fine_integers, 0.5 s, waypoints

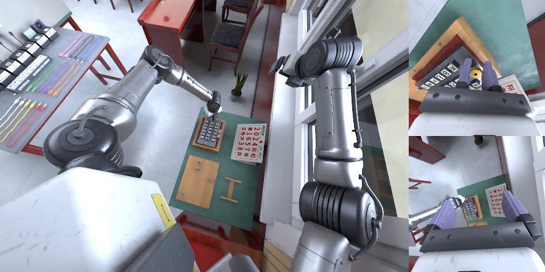R 633 206 517, 35 45 -82, 57 -80 -19, 94. L 473 393 104, 0 0 -100, 99 -11 0, 24. Base. Head 57 68. Camera 191 48 875, 20 31 -93, 84 -54 0
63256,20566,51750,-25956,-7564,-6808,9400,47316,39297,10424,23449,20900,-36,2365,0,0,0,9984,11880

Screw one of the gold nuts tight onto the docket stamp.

63264,20555,51766,-25957,-7565,-6807,9400,47718,39106,10322,26169,17396,-51,990,-4,-6,0,9979,11880
